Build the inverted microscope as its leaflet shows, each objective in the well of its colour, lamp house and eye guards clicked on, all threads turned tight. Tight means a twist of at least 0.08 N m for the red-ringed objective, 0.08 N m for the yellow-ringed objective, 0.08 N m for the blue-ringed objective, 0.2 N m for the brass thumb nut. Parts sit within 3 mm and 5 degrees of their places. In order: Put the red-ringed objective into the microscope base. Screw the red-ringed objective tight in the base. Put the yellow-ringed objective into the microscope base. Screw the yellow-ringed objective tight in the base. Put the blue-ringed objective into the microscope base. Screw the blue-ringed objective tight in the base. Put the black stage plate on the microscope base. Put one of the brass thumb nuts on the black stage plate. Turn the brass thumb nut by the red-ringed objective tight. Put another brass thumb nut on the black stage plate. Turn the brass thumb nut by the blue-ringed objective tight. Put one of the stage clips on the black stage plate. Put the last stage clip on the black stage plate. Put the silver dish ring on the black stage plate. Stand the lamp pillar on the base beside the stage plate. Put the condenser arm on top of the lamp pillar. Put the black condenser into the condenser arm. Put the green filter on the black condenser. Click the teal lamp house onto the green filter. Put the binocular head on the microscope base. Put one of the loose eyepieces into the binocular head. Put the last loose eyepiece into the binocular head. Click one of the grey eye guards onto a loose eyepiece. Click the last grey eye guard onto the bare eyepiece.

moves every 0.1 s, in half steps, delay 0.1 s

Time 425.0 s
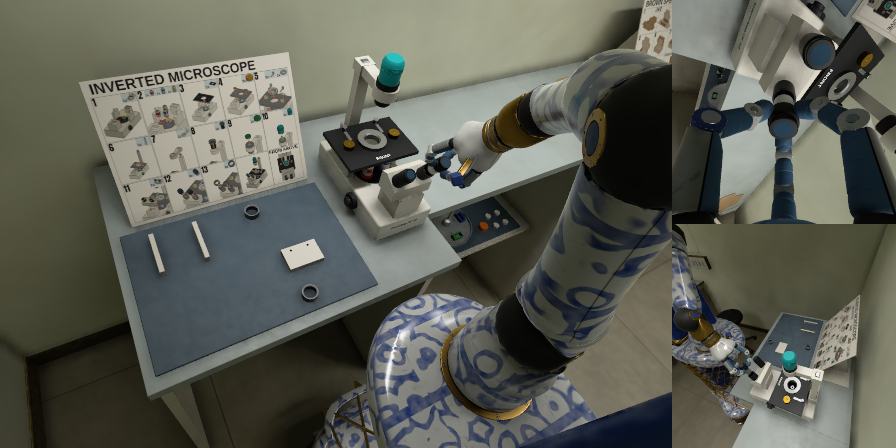C551 R576631403477587544460450577023t500480645i517509645m482510645e566536309

R495514506
R497516507
R497518510
R495520511
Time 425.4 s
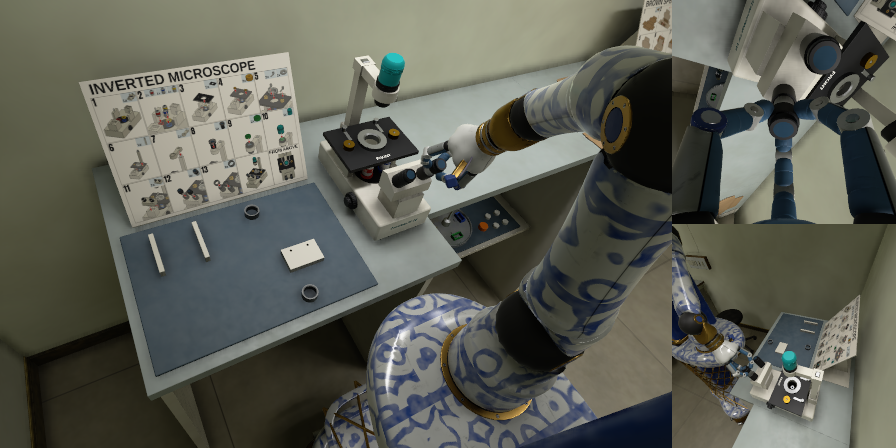C551 R575634405477587544460450577023t500480645i517509645m482510645e570535312

R493518510
R495512506
R498506504502500501500
hold
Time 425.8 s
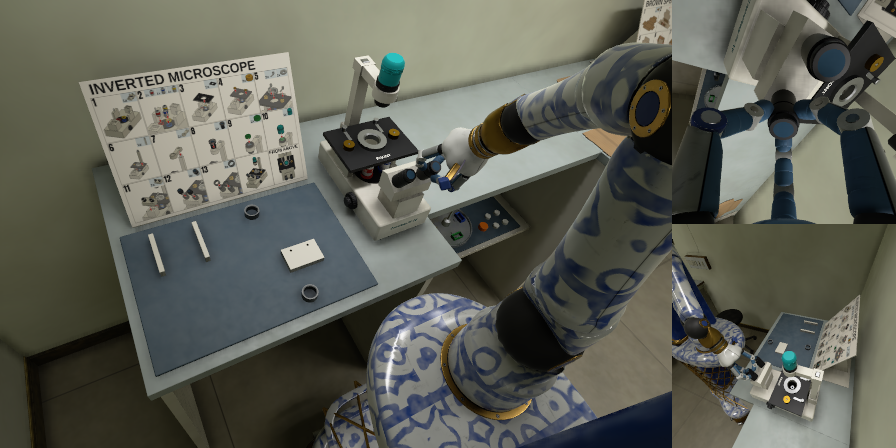C551 R574638407477586545460450577023t500480645i517509645m482510645e577534316

R500500500
hold
Ri478486486m524484484
Rt500514493i483489490m519488489
Rt500505498i494496497m507496497
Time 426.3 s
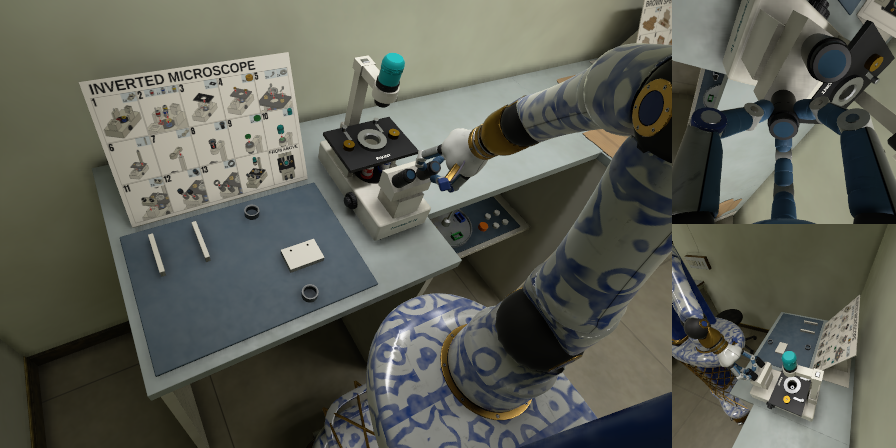C551 R574638407477586545460450577023t500480645i517509645m482510645e577534316

Rt500499500i500501500m500501500
Rt500499500i501501500m499501500
Rt500499500i501501500m498501500
Rt500498500i501501500m498501500
Rt500494500i505503500m495503500
Rt500491500i507505500m494504500
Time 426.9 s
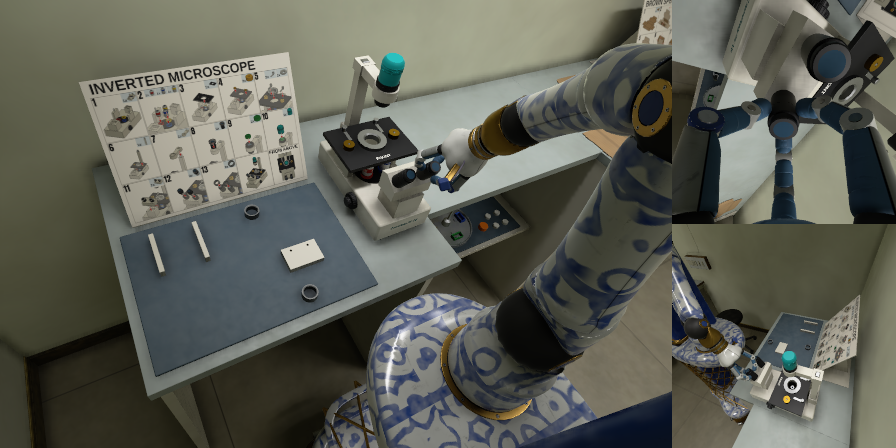C551 R574638407477586545460450577030t500477646i519511646m480512646e577534316

Rt500493501
Ri505503501m497502501
Rm498501501
hold
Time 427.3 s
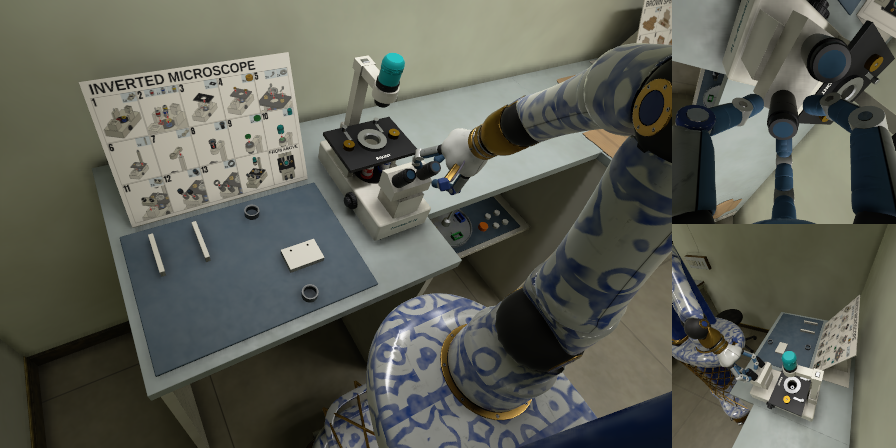C551 R574638407477586545460450577046t500469647i527515647m473515647e577534316

hold
R501498498
hold
hold
R501494498
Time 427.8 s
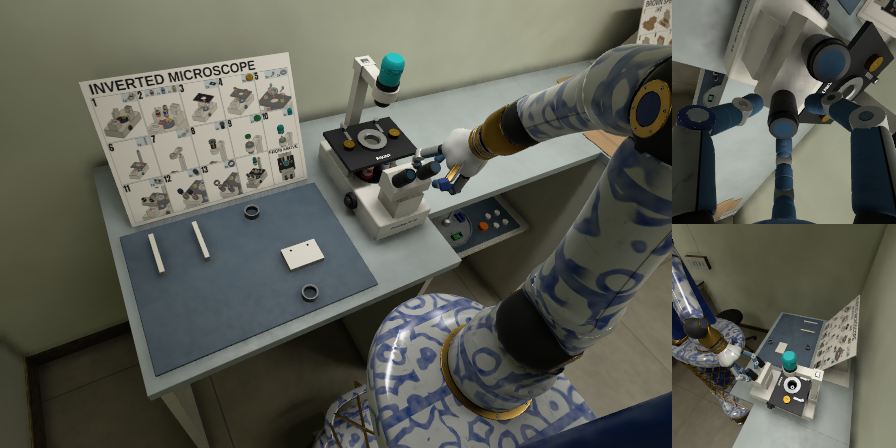C551 R574638406477586545460450577046t500469647i527515647m473515647e577534315

R503472488
R498446477498500499500e419518452
R464428469487500496500
R431426464475500492500
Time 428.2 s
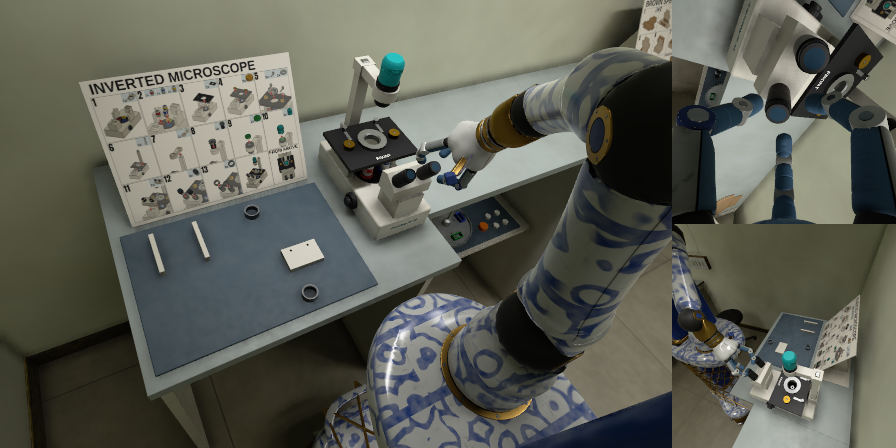C551 R573630403477587543460451578046t500469647i527515647m473515647e566536309

R406456455468500489500
R395494447467500486500
R397530442471500486500
R403556438475500488500
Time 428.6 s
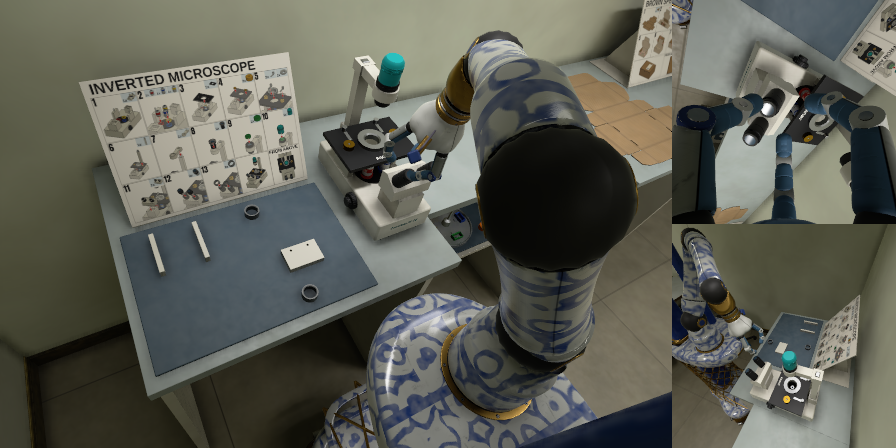C551 R550625390488597521457476587046t500469647i527515647m473515647e543547299

R414572434478500490500
R425582435483500490500
R430588433488500492500
R435592433489498495500e466540470
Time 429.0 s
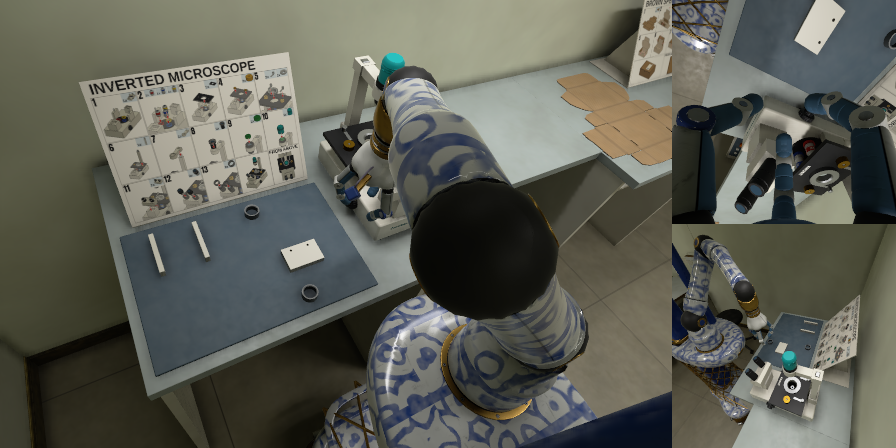C551 R532642376496600508456491589046t500469647i527515647m473515647e534555293

R440592431491498496500
R443590430491500496500
R450584434492500498500
R457578442494498499500e479534479
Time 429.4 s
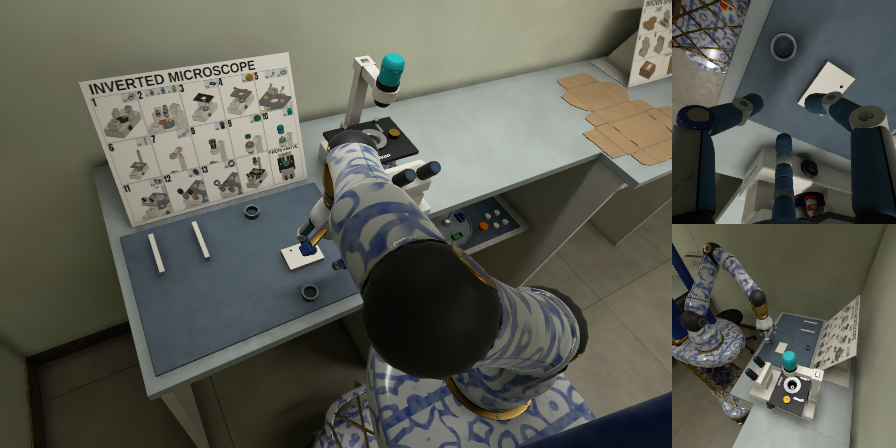C551 R520662361500600502455498589046t500469647i527515647m473515647e528564286

R473566460e479532488
R486550478e483522498
R495528493e491510505
R499508497499500502500e498502504
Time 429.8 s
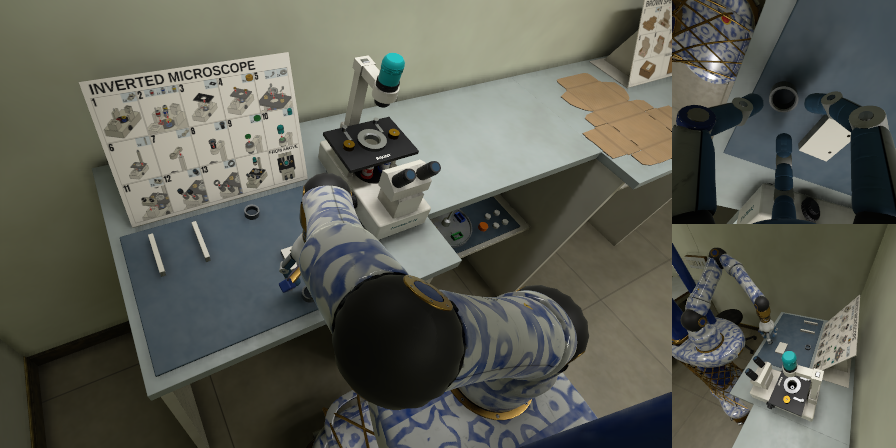C551 R515674355501600501454500589046t500469647i527515647m473515647e524570285

hold
hold
hold
hold
R500508500
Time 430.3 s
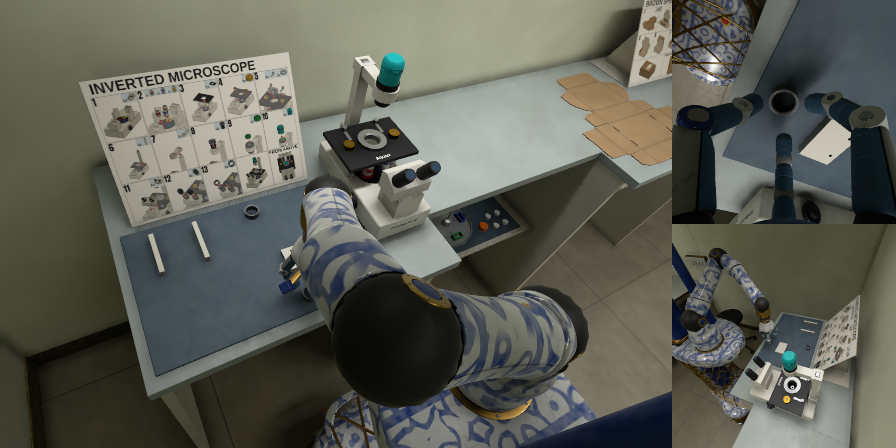C551 R516673355500600501454500589046t500469647i527515647m473515647e524570285

R498516499499502502500
R498518499
R500518500
R500516500
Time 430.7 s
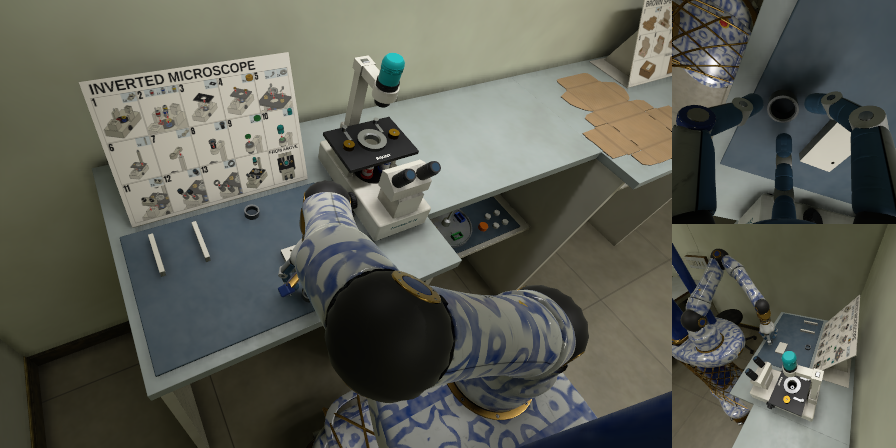C551 R515677355499600500455500589046t500469647i527515647m473515647e523571286

R500516500
R500514500
R500512500
R500508500
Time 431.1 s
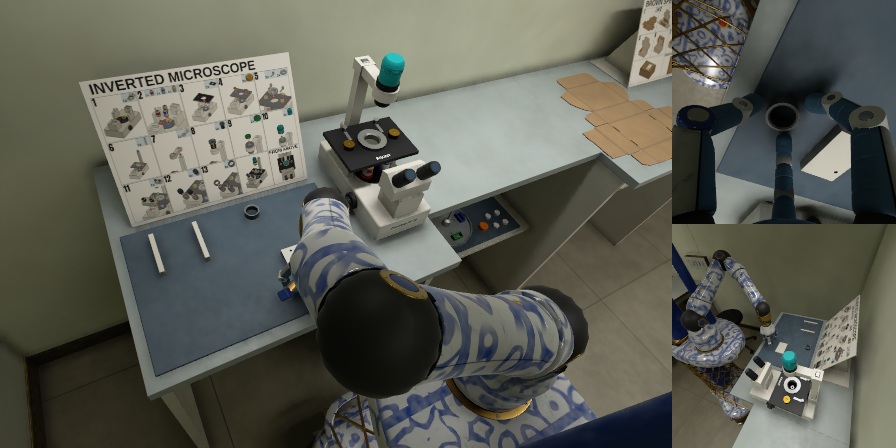C551 R515681355499600500455500589046t500469647i527515647m473515647e521573287

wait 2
Rt500503500i497498500m503499500
Rt500509500i492496500m508496500
Rt500512500i489494500m511494500
Rt500504499i496498499m504497499
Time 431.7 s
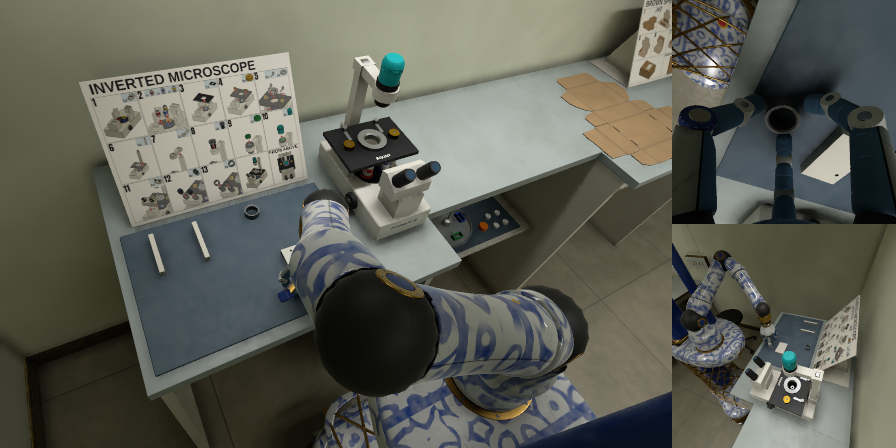C551 R515681355499600500455500589040t500472647i525514647m476514647e521573287

Rt500509496i489493495m511493495
Rt500514493i482489490m518489490
Rt500518492i479488488m522488488
Re514468527
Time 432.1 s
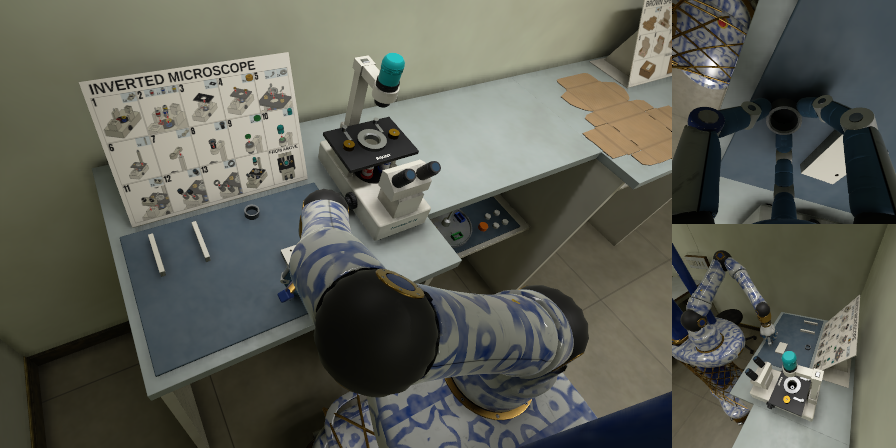C551 R515681355499600500455500589028t500478646i519511646m481511646e521573287

Rt500516493m520488489e532434558
Re539428570
Re539438570
Re539450567
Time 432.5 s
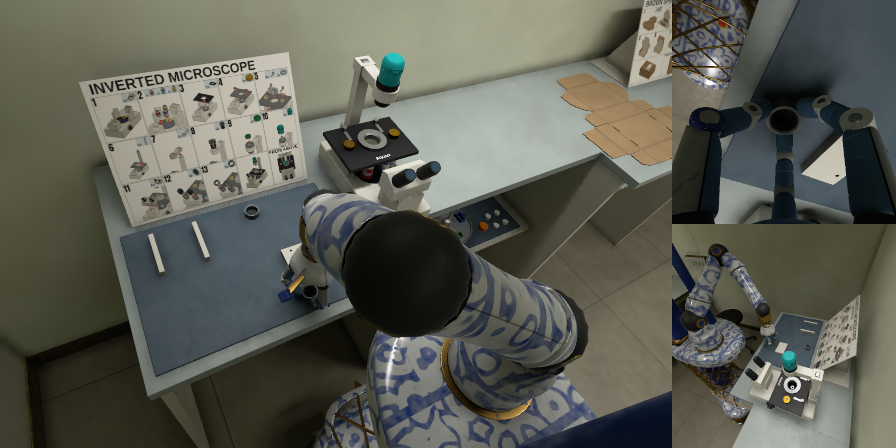C551 R515681355499600500455500589027t500479646i519511646m481511646e529558301

Re538460565
Re536468559
Re533474556
Re528480551
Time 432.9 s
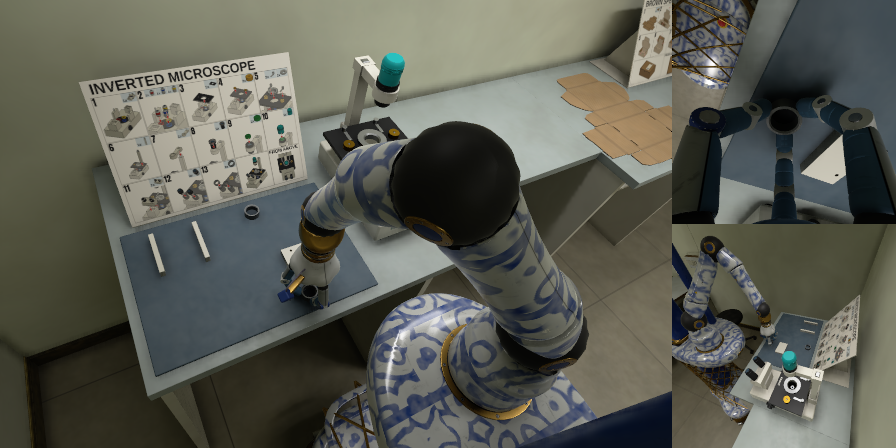C551 R515681355499600500455499589027t500479646i519511646m481511646e537551314

Re528484549
Re527486546
R500498500e524490543
Re523492540
